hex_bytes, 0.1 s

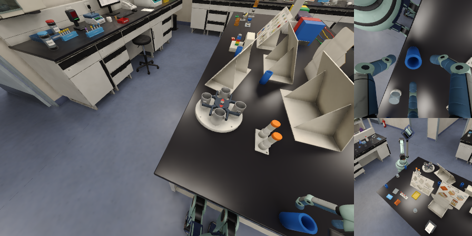R 381 421 -41, -1 100 0, 46 0 89, 81, tips 0 -49 147, 42 24 146, -42 24 147. Base. Head 23 53. Camera 549, 0 80 60, 100 0 0

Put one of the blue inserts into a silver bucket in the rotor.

8008008008008008006D2800800800800800800800800800800800800800800
